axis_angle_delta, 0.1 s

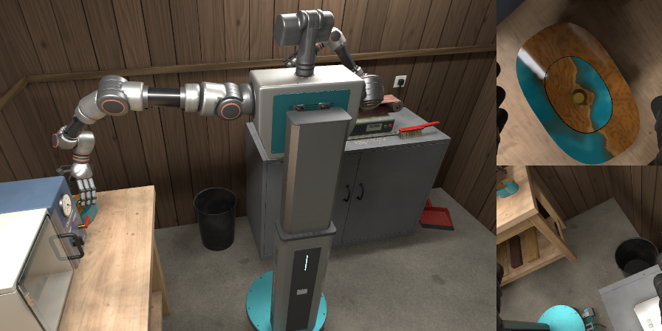R 552 -96 1360, 5 84 -54, 93 -23 -27, 126, tips 0 -75 145, 23 74 147, 0 74 147, -23 74 147. L 141 883 1003, -30 26 -92, 70 72 -2, 125, tips 0 72 146, 23 -71 147, 0 -70 147, -23 -71 147. Base. Camera -1003 383 1852, 82 -15 -56, -18 -98 0

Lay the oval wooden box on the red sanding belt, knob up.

right position: 0.0 0.0 0.0
left position: 0.1 0.0 0.1; rotation: -0.01 -0.06 1.00 7.4; gripper: 11.9; thumb: 0.0 -0.3 -0.1; index: 0.0 0.4 0.0; middle: 0.0 0.4 0.0; ring: 0.0 0.4 0.0
base: 0.0 0.0 0.0
